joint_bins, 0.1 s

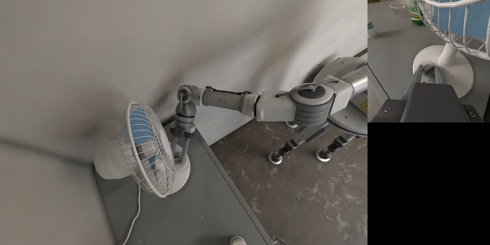R joints -2 83 -68 61 -54 -85 75, 747 -150 54, 63 51 -59, 63 -77 0, 31. Torso joints 230. Camera 686 58 749, -4 -42 -91, -85 49 -19

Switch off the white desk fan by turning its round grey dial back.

128 128 128 128 128 128 128 158 128
